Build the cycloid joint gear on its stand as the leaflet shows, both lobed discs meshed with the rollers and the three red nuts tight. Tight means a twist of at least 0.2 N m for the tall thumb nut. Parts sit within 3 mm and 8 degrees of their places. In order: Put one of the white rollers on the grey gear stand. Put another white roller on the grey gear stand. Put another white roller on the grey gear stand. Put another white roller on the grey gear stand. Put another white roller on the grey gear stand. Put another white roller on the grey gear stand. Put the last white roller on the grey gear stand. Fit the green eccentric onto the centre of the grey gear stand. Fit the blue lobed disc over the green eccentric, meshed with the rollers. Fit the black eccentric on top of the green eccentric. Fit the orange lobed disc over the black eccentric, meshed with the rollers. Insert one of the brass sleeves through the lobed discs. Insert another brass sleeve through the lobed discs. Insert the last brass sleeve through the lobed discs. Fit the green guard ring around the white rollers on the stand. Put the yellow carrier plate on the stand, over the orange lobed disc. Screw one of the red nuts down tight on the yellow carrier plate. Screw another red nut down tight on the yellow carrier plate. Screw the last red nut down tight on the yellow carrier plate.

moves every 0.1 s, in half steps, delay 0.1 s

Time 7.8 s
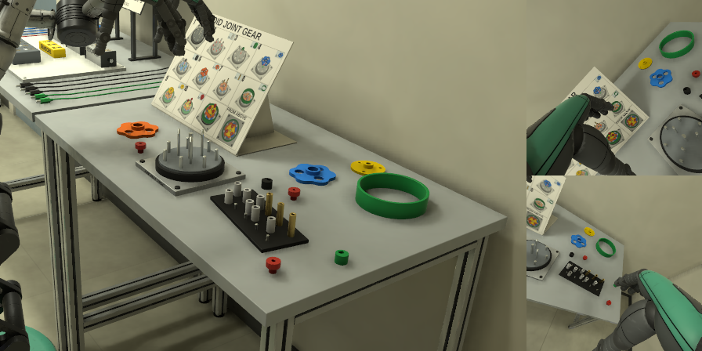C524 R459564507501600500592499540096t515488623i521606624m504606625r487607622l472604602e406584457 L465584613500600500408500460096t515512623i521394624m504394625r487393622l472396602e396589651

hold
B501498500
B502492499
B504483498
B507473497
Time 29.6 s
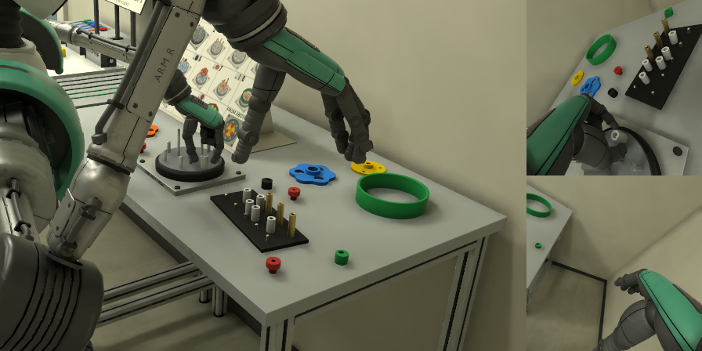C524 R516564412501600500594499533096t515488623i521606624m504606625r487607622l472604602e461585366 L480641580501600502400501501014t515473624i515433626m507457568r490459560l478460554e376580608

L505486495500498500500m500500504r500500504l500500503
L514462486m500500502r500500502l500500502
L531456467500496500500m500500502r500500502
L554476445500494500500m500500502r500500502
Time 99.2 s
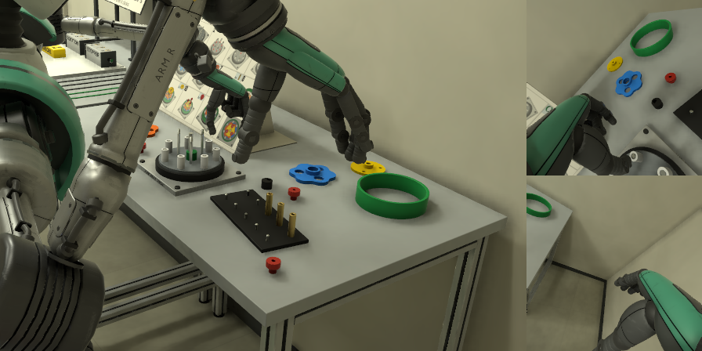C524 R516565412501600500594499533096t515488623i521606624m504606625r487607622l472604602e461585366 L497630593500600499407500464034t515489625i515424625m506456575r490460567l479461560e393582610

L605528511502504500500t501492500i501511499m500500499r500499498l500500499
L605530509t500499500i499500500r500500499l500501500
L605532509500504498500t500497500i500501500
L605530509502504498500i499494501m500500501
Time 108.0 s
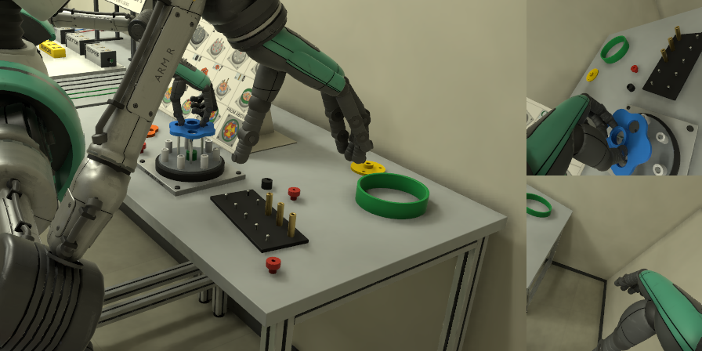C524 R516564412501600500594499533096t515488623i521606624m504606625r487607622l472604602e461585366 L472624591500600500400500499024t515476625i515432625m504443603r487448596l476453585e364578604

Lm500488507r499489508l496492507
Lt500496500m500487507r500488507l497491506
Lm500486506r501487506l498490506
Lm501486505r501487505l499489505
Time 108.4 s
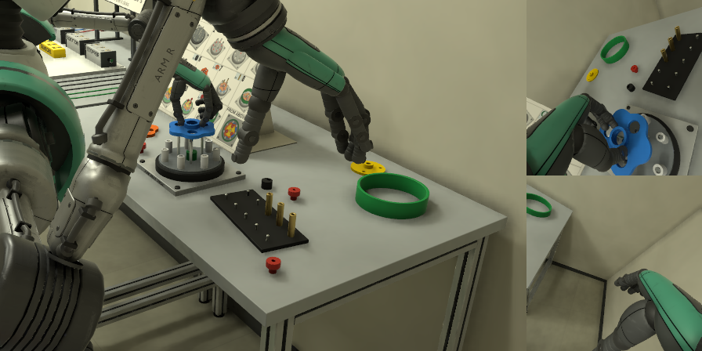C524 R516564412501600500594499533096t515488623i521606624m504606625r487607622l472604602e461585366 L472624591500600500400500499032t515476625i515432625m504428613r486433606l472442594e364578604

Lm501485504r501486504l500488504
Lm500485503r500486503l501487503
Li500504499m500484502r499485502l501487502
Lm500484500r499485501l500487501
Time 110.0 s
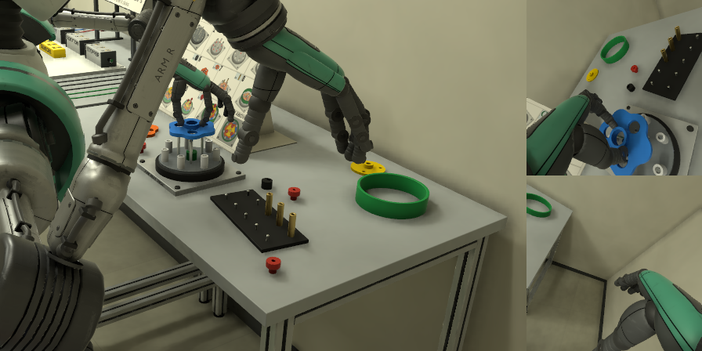C524 R516564412501600500594499533096t515488623i521606624m504606625r487607622l472604602e461585366 L472624591500600500400500499061t515477625i515432625m504369614r485380609l467393595e364578604

hold
L502502500498504502500
L502508498497508507500
L502520498
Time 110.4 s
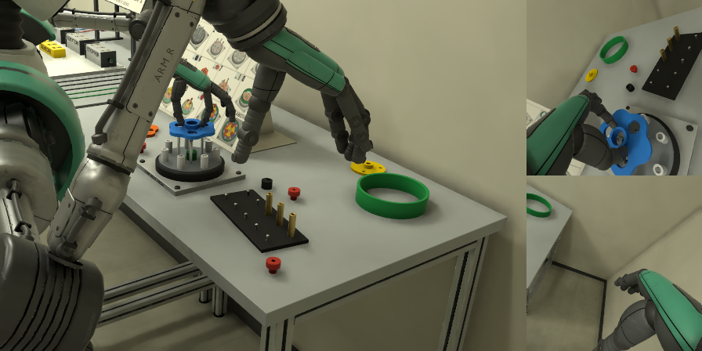C524 R516564412501600500594499533096t515488623i521606624m504606625r487607622l472604602e461585366 L472625590498600499400498502062t515477625i515432625m504368613r485378609l466390594e366579605

L500530500
L500536500
L498534500
L500524500
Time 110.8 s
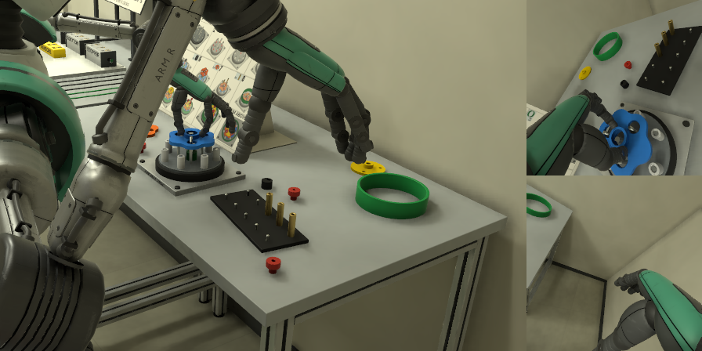C524 R516564412501600500594499533096t515488623i521606624m504606625r487607622l472604602e461585366 L472632590497600499400497503062t515477625i515432625m504368613r485378609l466390594e366579605

L500512500
L500504500
hold
hold
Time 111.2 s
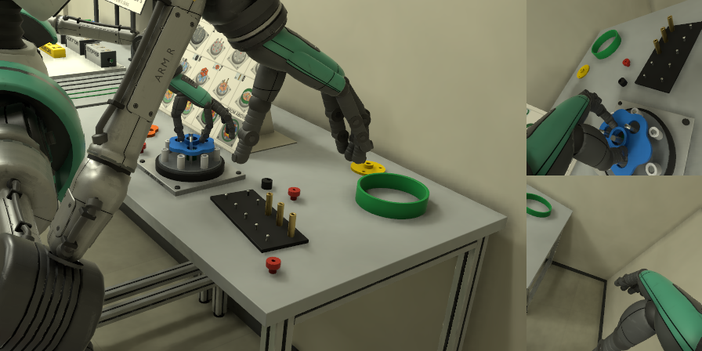C524 R516564412501600500594499533096t515488623i521606624m504606625r487607622l472604602e461585366 L472634590497600499400497503062t515477625i515432625m504368613r485378609l466390594e366579605

hold
L500500500
L500504500498500502500
L500506500
L500506500
L500504500
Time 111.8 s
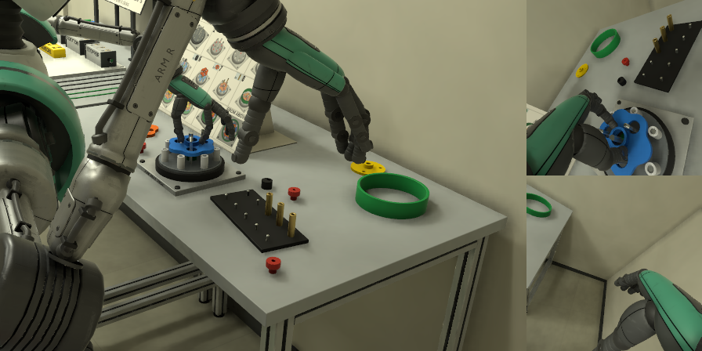C524 R516564412501600500594499533096t515488623i521606624m504606625r487607622l472604602e461585366 L472635590496600498400496503062t515477625i515432625m504368613r485378609l466390594e367579605

L500504498
hold
hold
hold
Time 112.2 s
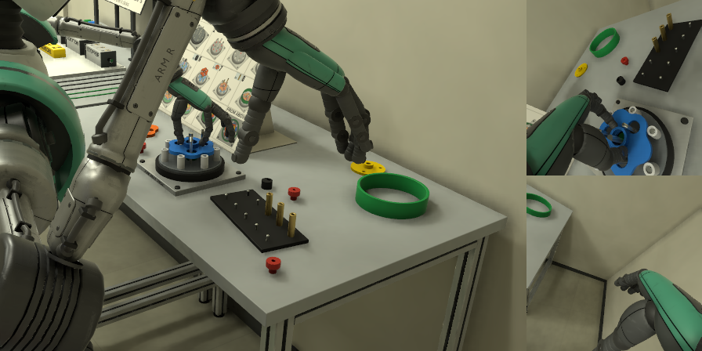C524 R516564412501600500594499533096t515488623i521606624m504606625r487607622l472604602e461585366 L472635590496600498400496503062t515477625i515432625m504368613r485378609l466390594e367579605

hold
hold
L500502500
L500504500
L500504500
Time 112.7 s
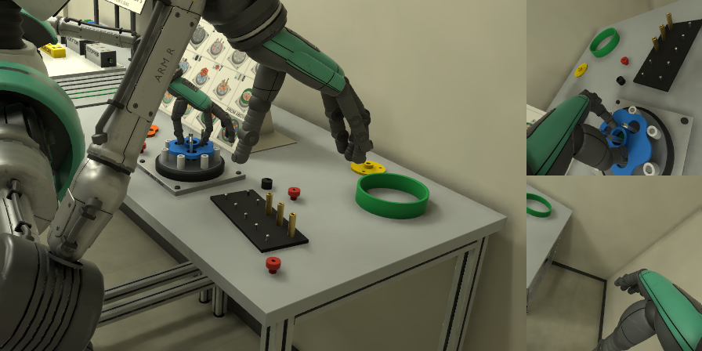C524 R516564412501600500594499533096t515488623i521606624m504606625r487607622l472604602e461585366 L472636590496600498400496503062t515477625i515432625m504368613r485378609l466390594e367579605

L500502500
L500504500
L500504500
L500504500
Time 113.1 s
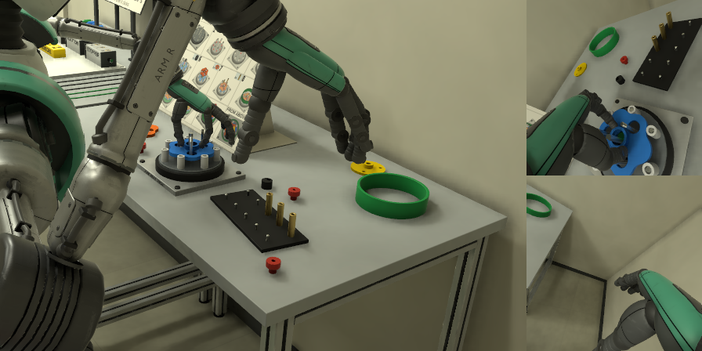C524 R516564412501600500594499533096t515488623i521606624m504606625r487607622l472604602e461585366 L472637590496600498400496503062t515477625i515432625m504368613r485378609l466390594e367579605

L500504500
L500504500
L500504500
hold
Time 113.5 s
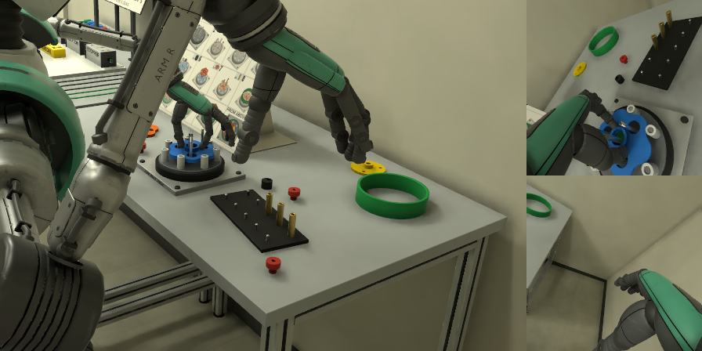C524 R516564412501600500594499533096t515488623i521606624m504606625r487607622l472604602e461585366 L472638590496600498400496503062t515477625i515432625m504368613r485378609l466390594e367579605

hold
hold
L500508500
L498518500
L498520500
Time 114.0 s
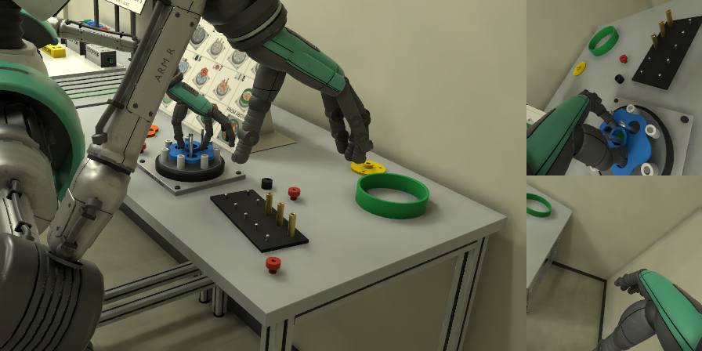C524 R516564412501600500594499533096t515488623i521606624m504606625r487607622l472604602e461585366 L472639590496600498400496503062t515477625i515432625m504368613r485378609l466390594e367579605

L500514500
hold
L500502500
Lm500495499r499495499l499495498
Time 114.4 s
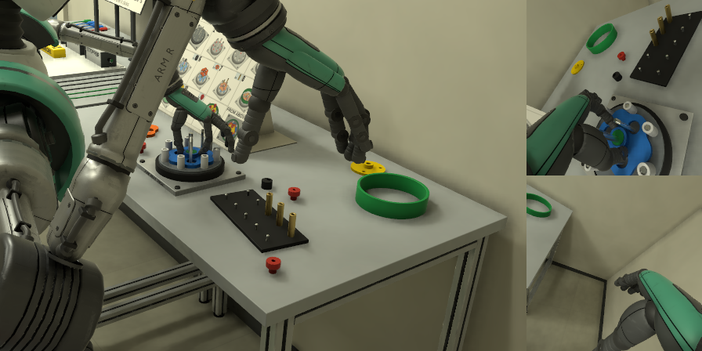C524 R516564412501600500594499533096t515488623i521606624m504606625r487607622l472604602e461585366 L472641590496600498400496503062t515477625i515433625m504368613r485377609l466390594e368579605

hold
Lt500499500i499493500m500495499r499495499l499495498
Lt500499500i499489500m500495498r500495498l499495497
Lt500499500i499489499m500495497r500495498l498495497
Lt501500500i499488499m500494497r500495498l498495496
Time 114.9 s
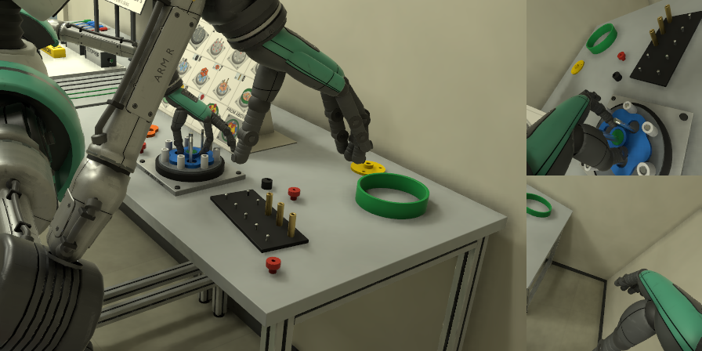C524 R516564412501600500594499533096t515488623i521606624m504606625r487607622l472604602e461585366 L472641590496600498400496503069t515477625i514427624m504360611r484370607l464382590e368579605

Li499491500m500495497r500495498l498496496
Li499496501m500496498r499495498
Li500503502m500495497r499495497
Lt499500500i501508502m500496497r499495496
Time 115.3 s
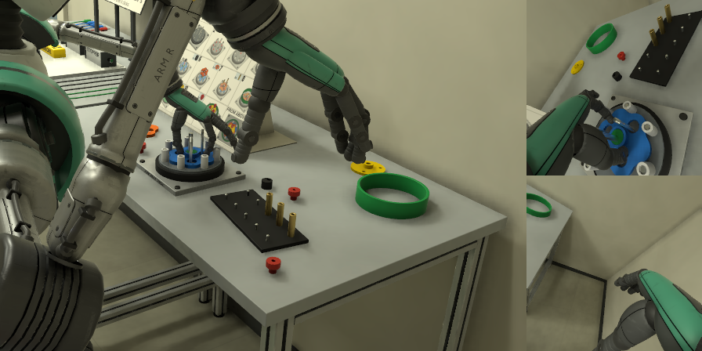C524 R516564412501600500594499533096t515488623i521606624m504606625r487607622l472604602e461585366 L472641590496600498400496503076t515477625i513420624m504353607r483363604l462377586e368579605

Lt499500500i501509501m500495496r500494495
Li502513500m500496496r500495496
Li502515498r500497497
Li501509498
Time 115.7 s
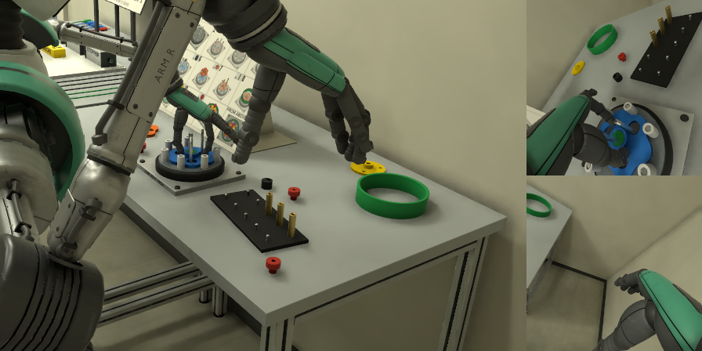C524 R516565411501600500594499533096t515488623i521606624m504606625r487607622l472604602e461585366 L472641590497600498400497503076t515479625i514429626m504347602r483356598l461377585e368579605

Li500498499
Li499492499
L498500500i499492499
L496496501i499491499
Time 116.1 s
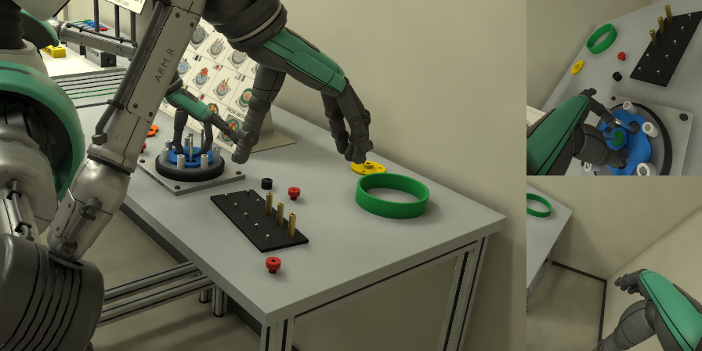C524 R516564412501600500594499533096t515488623i521606624m504606625r487607622l472604602e461585366 L472641590496600498400496503076t514479625i515430624m504346602r482355597l461377585e368579605

L496488501i499489499
L498476500i499497501
L498462500i504502502
L500450500i505505502
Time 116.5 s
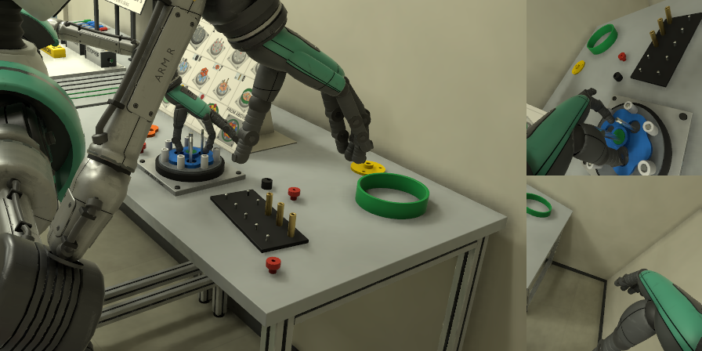C524 R516564412501600500594499533096t515488623i521606624m504606625r487607622l472604602e461585366 L472638590496600498400496503079t515478625i513420624m504346602r482355597l461377585e366579605

L500444500
L500446500i501502500
L500456500i501501500
L500474500i502500500
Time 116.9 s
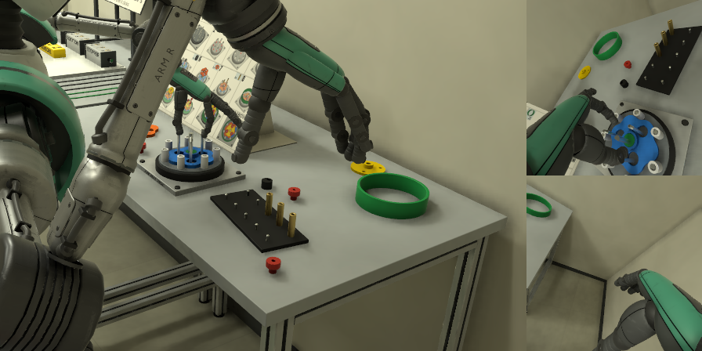C524 R516564412501600500594499533096t515488623i521606624m504606625r487607622l472604602e461585366 L471628590496600498400496503077t514478625i518425625m504346602r482355597l461377585e366578605

hold
Li502500500
hold
L510500496500494500500t501520499i495502500m499539523r502538522l506532518
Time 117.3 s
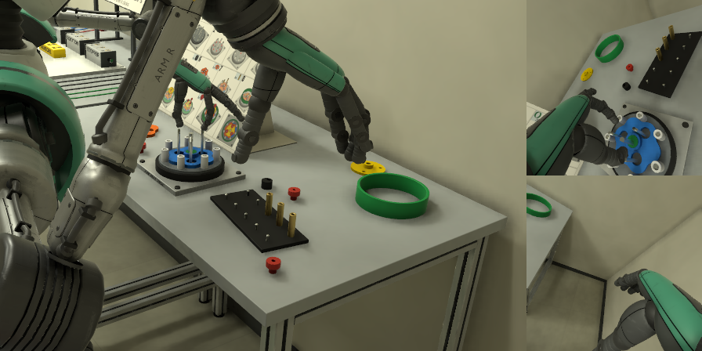C524 R516564412501600500594499533096t515488623i521606624m504606625r487607622l472604602e461585366 L471626590496600498400496503077t514478625i521425625m504346602r482355597l461377585e366578605

L535500488502480500500t500515499m500589514r505586512l515572508
L562506480502464498500t500509499i495502500m502602473r507597471l516578472
L583520475502454498500t500501499i499502500m502567450r505562447l510548456
L591534473502448498500t500499500m502522460e619516521
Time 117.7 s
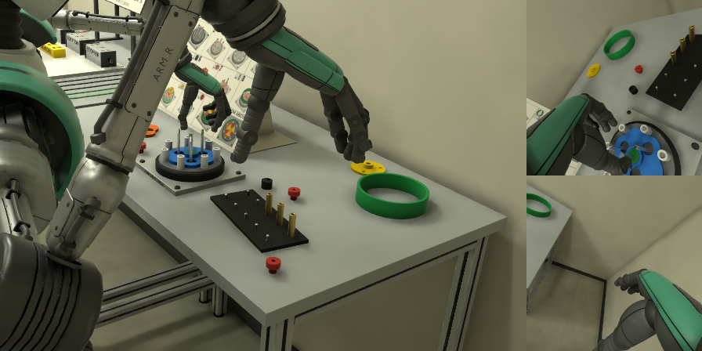C524 R516564412501600500594499533096t515488623i521606624m504606625r487607622l472604602e461585366 L482627587497600498402497481035t515491625i515428625m506454588r489458581l478460569e378580609

L593542473504446497500t501498500e626512514
L593542473504446497500t500494500e634516501
L593546473504446497500t500492500e638526488
L591544471504446497500e636528474
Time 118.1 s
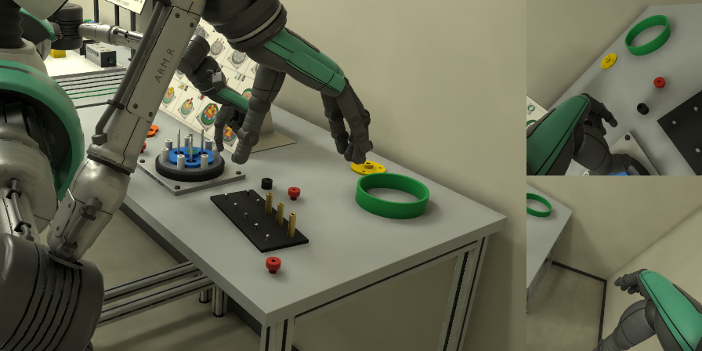C524 R516564412501600500594499533096t515488623i521606624m504606625r487607622l472604602e461585366 L501636582499600498415498447029t515486625i516428625m506456575r490460567l478461559e405584610

L583540475504450497500t500493499i500509498m500500499r500500499l501500499e626524464
L568532479504460497500t500499500i499500500m500501500l501500500
L537518488502478498500t500499500i500499500
Lt500498500i500496501
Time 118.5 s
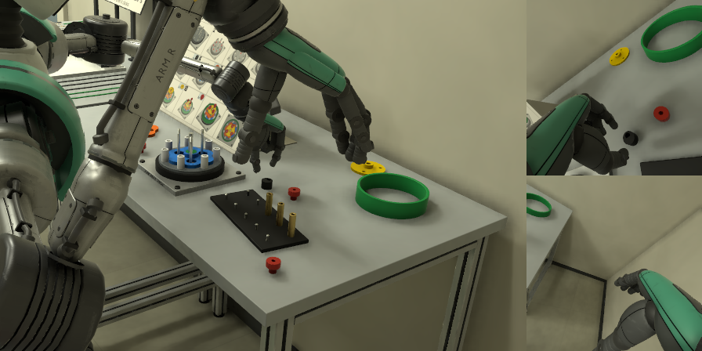C524 R517565412501600500594499533096t515488623i521606624m504606625r487607622l472604602e461585366 L515643578500600500433500426023t515482624i515430625m506457574r490460566l479461559e424588604

Lt500497500i500498500
L498498502502500500500m500499500
hold
hold
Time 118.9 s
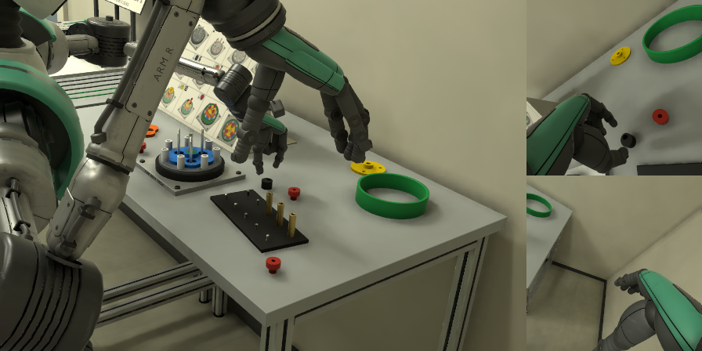C524 R516564412501600500594499533096t515488623i521606624m504606625r487607622l472604602e461585366 L515642578500600500433500426022t515479624i515428625m506456574r490460566l479461559e424588603

L500500500500494500500
L498500502500490500500
L498500502500492500500
hold
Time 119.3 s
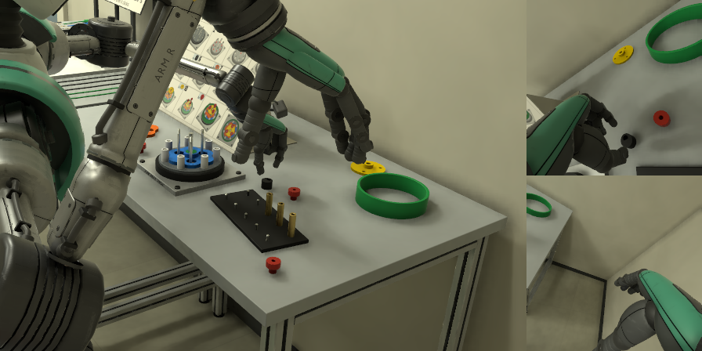C524 R516564412501600500594499533096t515488623i521606624m504606625r487607622l472604602e461585366 L515643579500600500437500422022t515479624i515428625m506456574r490460566l479461559e425588603

hold
L500520498500498500500
L500542498500496500500
L500548498
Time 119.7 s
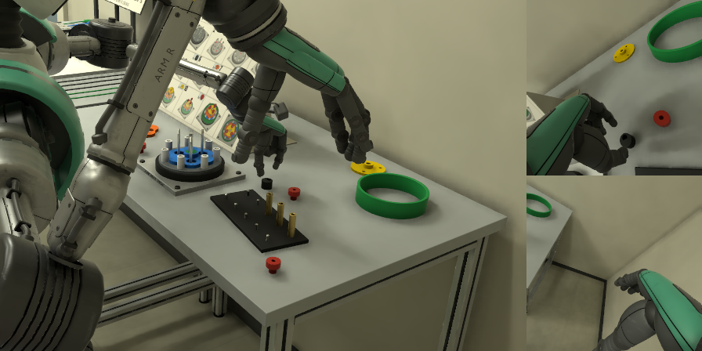C524 R516564412501600500594499533096t515488623i521606624m504606625r487607622l472604602e461585366 L515647578500600500438500421022t515479624i515428625m506456574r490460566l479461559e426590603

L500536500
L500518500500500500500
hold
hold
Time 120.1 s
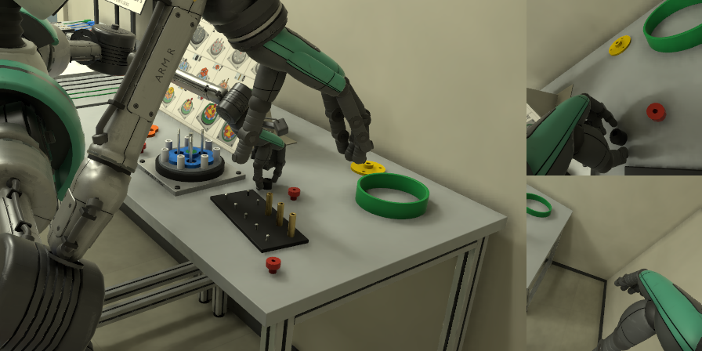C524 R516564412501600500594499533096t515488623i521606624m504606625r487607622l472604602e461585366 L515651578500600500438500421022t515479624i515428625m506456574r490460566l479461559e426592602

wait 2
Lt500495500i500504500
hold
Lt500495500i500504500
Lt500496500i500504500
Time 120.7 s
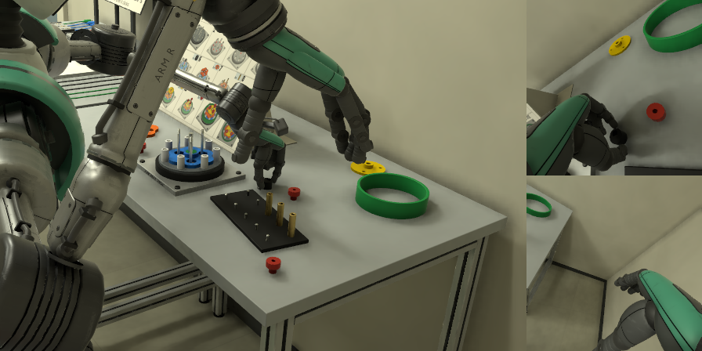C524 R516564412501600500594499533096t515488623i521606624m504606625r487607622l472604602e461585366 L515651578500600500438500421015t515474624i516431625m506456574r490460566l479461559e426592602

Lt500496500i500504500
Lt500496500i500504500
Lt500496500i500504500
Lt500498499i500503499
Lt501492498i501508498m500500498r500500498l500500499
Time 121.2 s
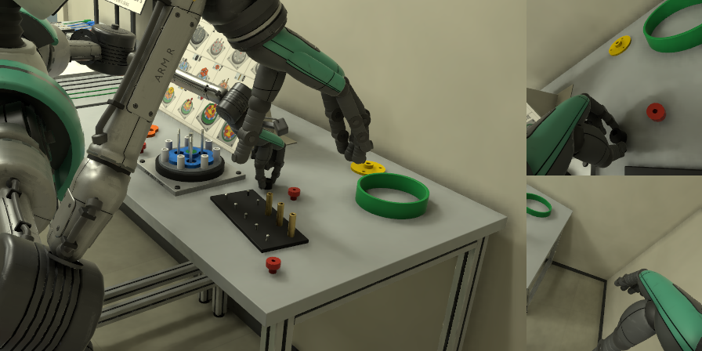C524 R516564412501600500594499533096t515488623i521606624m504606625r487607622l472604602e461585366 L515651578500600500439500421010t515471625i515435626m506456574r490460566l479461559e426592602

Lt501487496i502512496m500500497r500500497l500500497
Lt501486496i502513496m500500497
Lt501486496i502513496m500500497r500500497l501499497
Li501513496m500500497r500500497
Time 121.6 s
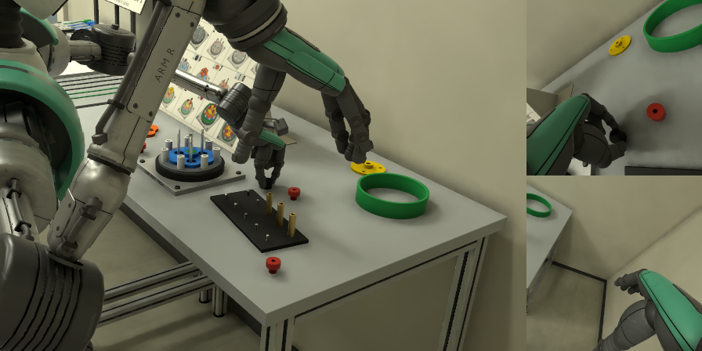C524 R516565412501600500594499533096t515488623i521606624m504606625r487607622l472604602e461585366 L515651578500600500439500421009t515469624i516436625m506456571r490460563l479460556e426592602

Lm500500497l501499498
L498488500t501491498i501509498m500500497r500500497l500500498
L498468500500502500500t500494499i500505499m500500497l500500498
L485450506500518500500m500500497r500499498l500500498
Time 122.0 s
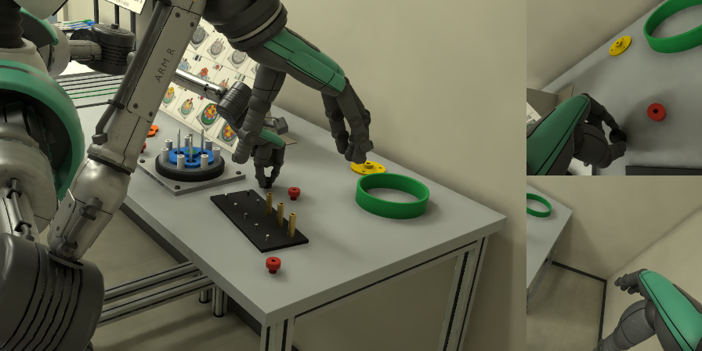C524 R516565412501600500594499533096t515488623i521606624m504606625r487607622l472604602e461585366 L514649578500600500438500421009t515470624i515436625m506456567r490460559l479460553e426591602

L463446512500544500500m500500497l500499499e430466533
L444448519500562500500i501507498
L434456521500570500500t501492498i502508498r500499499
L434464521498572500500t501490497i502509497m500499499r500499498l500500499
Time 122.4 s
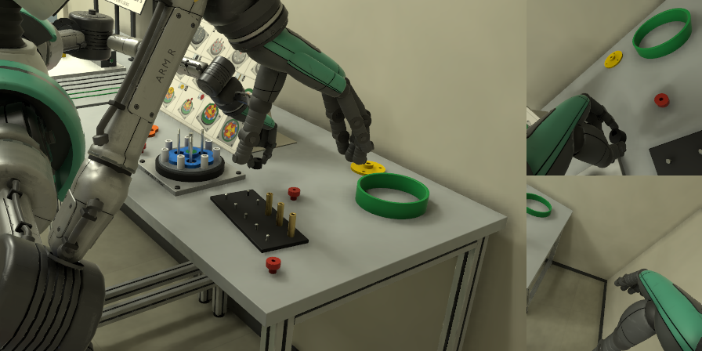C524 R516564412501600500594499533096t515488623i521606624m504606625r487607622l472604602e461585366 L505639581500600501414501449009t515470625i515436625m506456564r490459558l478459552e408585609

L436466520498572500500t501488496i501510497
L438466520498572500500t501487496i501512496m500499499r500499498
L436468520500572500500t501486496i502514496m500500499
L436468520500572500500t501487496l500499499
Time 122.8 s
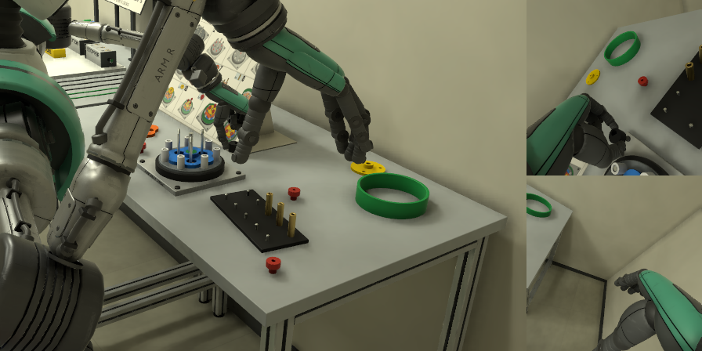C524 R516565412501600500594499533096t515488623i521606624m504606625r487607622l472604602e461585366 L492632585500600501400500497009t515469624i515436625m506455563r490458556l478459551e387582610

L436468520498574500500
L436468520498574500500
L436472520498572502500
L440476520498570502500
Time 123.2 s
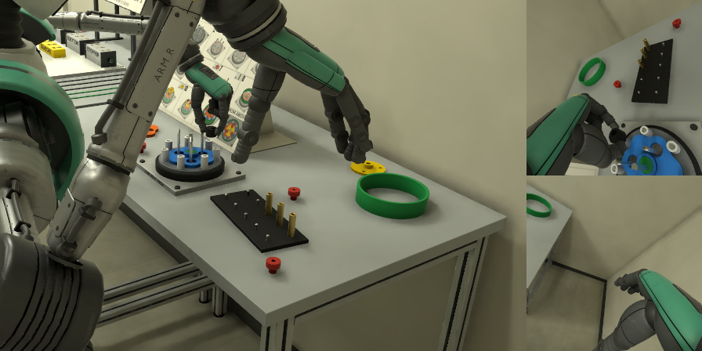C524 R516564412501600500594499533096t515488623i521606624m504606625r487607622l472604602e461585366 L479626589501600501411500546009t515469624i516436625m506455563r490458556l478458551e375580608

L444484519498566502500
L458496515498550500500
L475510508498530502500
L488514504
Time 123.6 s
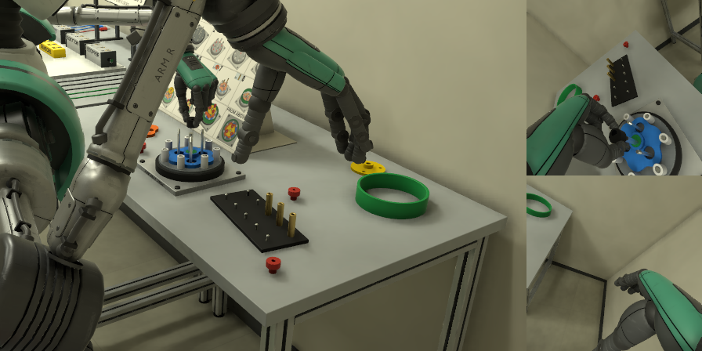C524 R516564412501600500594499533096t515488623i521606624m504606625r487607622l472604602e461585366 L470625592501600501432500574009t515469624i516436625m506455563r490458556l478458551e373579607

Lt501491498i501509498r500499500
L500502500t501495499i500505499
Lm500500501r500500501l501501501
hold
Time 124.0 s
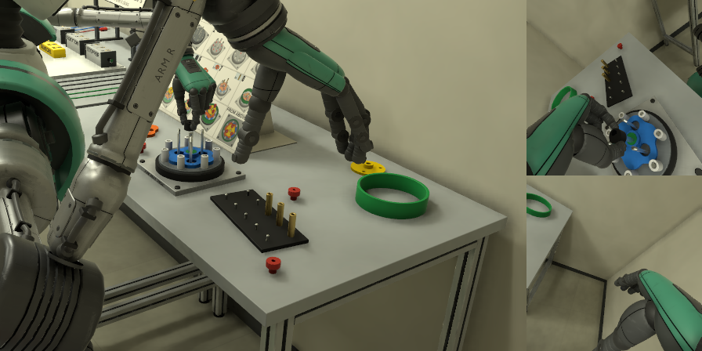C524 R516564412501600500594499533096t515488623i521606624m504606625r487607622l472604602e461585366 L470626592500600500433500575010t515470624i515435625m506455563r490457556l478458551e374579607

L500502500500502500500m500501502r500501502l501501502
L500504500498502500500
L500506500498502500500
L500506502
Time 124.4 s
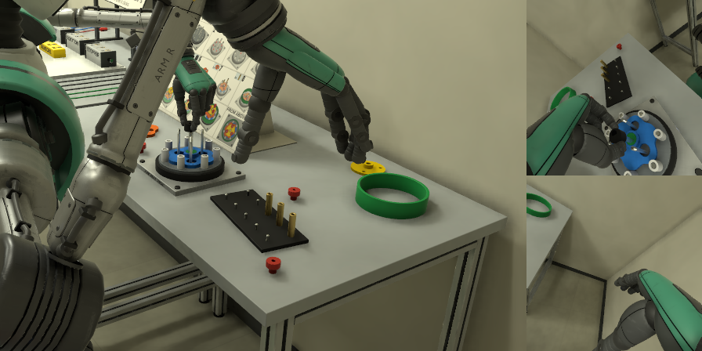C524 R516564412501600500594499533096t515488623i521606624m504606625r487607622l472604602e461585366 L470627592500600499434500575009t516470624i515435625m507456565r490458558l479459553e374579608

L500504500
L500502500
hold
hold
hold
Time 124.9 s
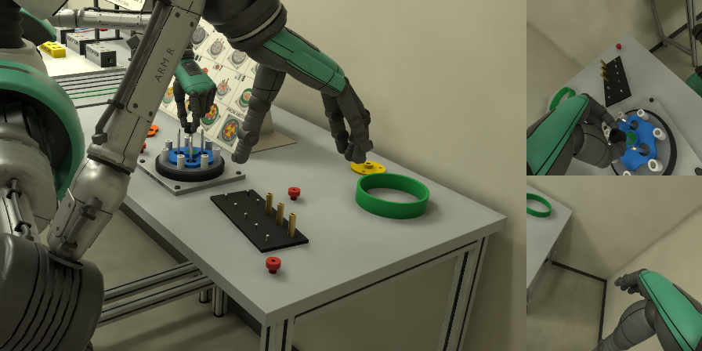C524 R516564412501600500594499533096t515488623i521606624m504606625r487607622l472604602e461585366 L470627592500600499434500575009t516470624i515435625m507456565r490458558l479459553e374579608

L502502500500502498500
L502504500
L502506500
L502504500
L500504500
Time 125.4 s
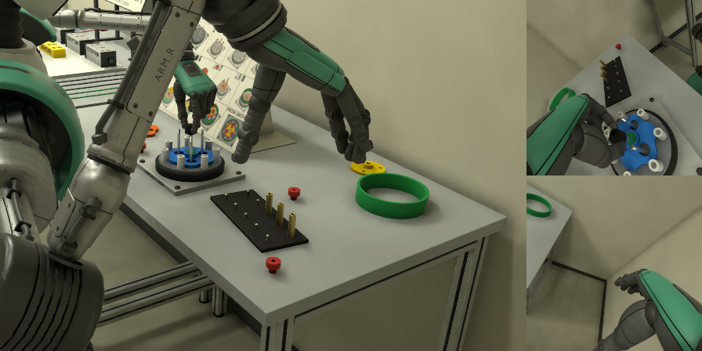C524 R516564412501600500594499533096t515488623i521606624m504606625r487607622l472604602e461585366 L470628592501600499435501576009t516470624i515436625m507456565r490458558l479459553e374580608

L500504500
L500504498
Lt499494498i501506498
hold
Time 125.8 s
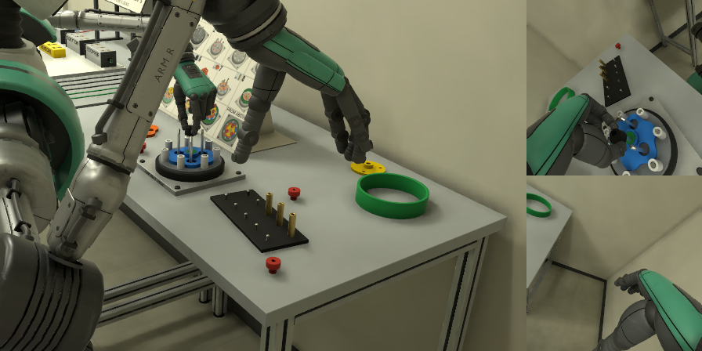C524 R516564412501600500594499533096t515488623i521606624m504606625r487607622l472604602e461585366 L470629592501600499435501576009t516470624i515436625m507456565r490458558l479459553e374580608

hold
L500510500
L500520500
L500528500
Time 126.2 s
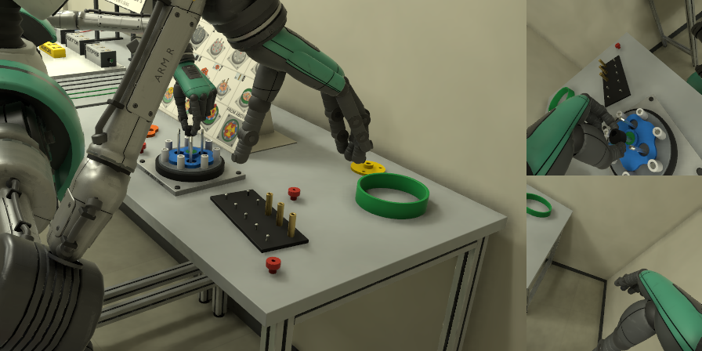C524 R516564412501600500594499533096t515488623i521606624m504606625r487607622l472604602e461585366 L470630592501600499435501576010t515471624i515436625m507456565r490458558l479459553e374580608

L500528500
L500528500
L500526500
L500520500
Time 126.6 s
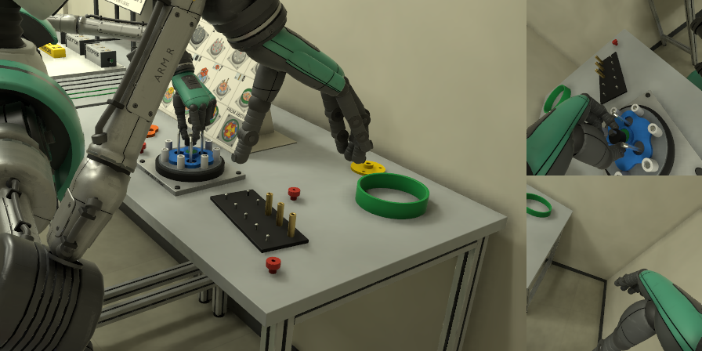C524 R516564412501600500594499533096t515488623i521606624m504606625r487607622l472604602e461585366 L470636592501600499435501576010t514471624i515436625m506456565r490458558l479459553e375580608

L500514500
hold
hold
Lt502492499
